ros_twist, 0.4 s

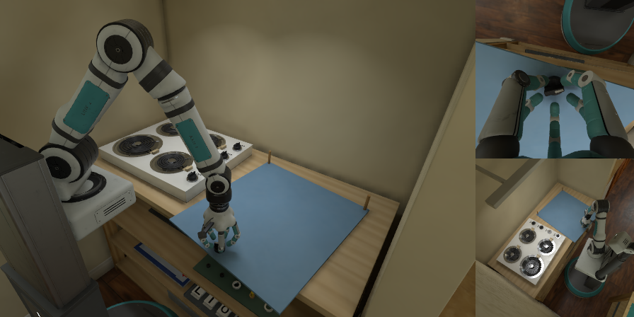R 271 -348 42, 0 0 -100, 75 66 0, 44, tips 0 -30 147, 29 -10 146, 17 24 146, -18 24 147, -28 -10 146. Base. Camera -275 -738 761, 74 44 -51, 52 -85 2

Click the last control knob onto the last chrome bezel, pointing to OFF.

twist: {linear: {x: 0.000, y: 0.000, z: -0.002}, angular: {x: 0.00, y: 0.00, z: 0.00}}
gripper: {position: 0.043}
thumb: {thumb_x: 0.000, thumb_y: 0.003, thumb_z: 0.000}
index: {index_x: -0.004, index_y: 0.001, index_z: 0.000}
middle: {middle_x: -0.003, middle_y: -0.005, middle_z: -0.001}
ring: {ring_x: 0.003, ring_y: -0.004, ring_z: 0.000}
little: {little_x: 0.004, little_y: 0.001, little_z: 0.000}
cmd_vel: {linear: {x: 0.000, y: 0.000}, angular: {z: 0.000}}
